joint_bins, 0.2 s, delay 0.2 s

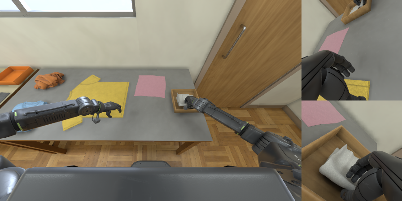R joints 29 50 -56 94 17 -45 56, 542 -269 812, 11 0 -99, 99 0 11, 23, tips 12 22 104, 18 57 105, 3 57 105, -11 57 102, -23 59 91. L joints 65 70 -99 114 67 -27 0, 429 227 873, 0 0 -100, -64 77 0, 49, tips 12 -9 104, 18 -71 105, 3 -70 105, -11 -71 102, -23 -73 92. Torso joints 786. Base. Head 0 54. Camera 126 0 1445, 58 0 -81, 0 -100 0

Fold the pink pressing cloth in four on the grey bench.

137 131 122 130 143 120 122 101 128 127 128 128 129 128 128 129 128 128 129 128 128 129 128 128 128 128 128 128 128 128 157 128 128 128 128 128 128 128 128 128 128 128 128 128 128 128 128 128 128 128 128 128
